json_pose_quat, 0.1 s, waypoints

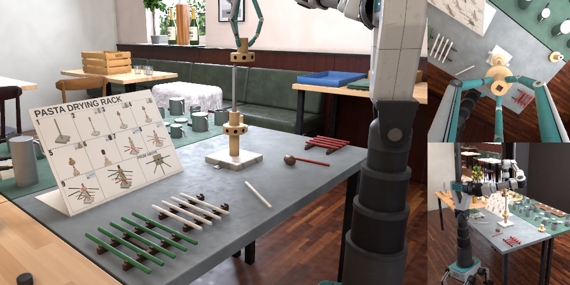R 442 -242 415, -1 0 -100, -38 -93 0, 29, tips 0 -20 199, 19 11 199, -18 11 199. Base. Camera 172 1029 470, 27 -92 -29, -96 -28 -1
{"arm": {"position": [0.442, -0.242, 0.415], "rotation": [0.000, -0.982, 0.191, 0.006], "gripper": 0.029, "thumb": [0.000, -0.020, 0.199], "index": [0.019, 0.011, 0.199], "middle": [-0.018, 0.011, 0.199]}, "base": [0.000, 0.000, 0.000]}

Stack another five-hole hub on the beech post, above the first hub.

{"arm": {"position": [0.465, -0.238, 0.413], "rotation": [0.001, -0.981, 0.196, 0.004], "gripper": 0.015, "thumb": [0.000, -0.003, 0.194], "index": [-0.003, -0.002, 0.191], "middle": [0.003, -0.001, 0.191]}, "base": [0.000, 0.000, -0.001]}
